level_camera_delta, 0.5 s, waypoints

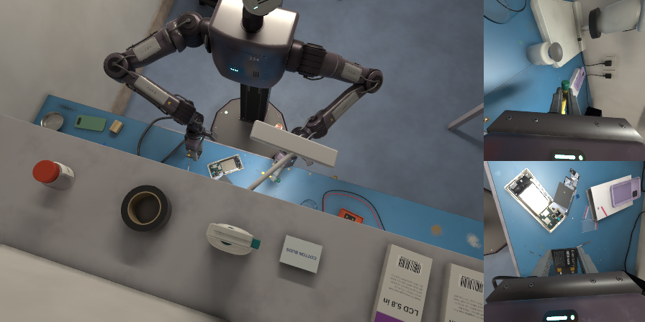R -193 1323 426, -2 92 -39, -30 -37 -88, 50. L 139 1290 307, -46 57 -68, -51 -80 -33, 8. Base. Camera 1459, 0 96 28, 100 0 0

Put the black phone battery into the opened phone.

R600535490531450504498 L501500499500500500492 B500500500
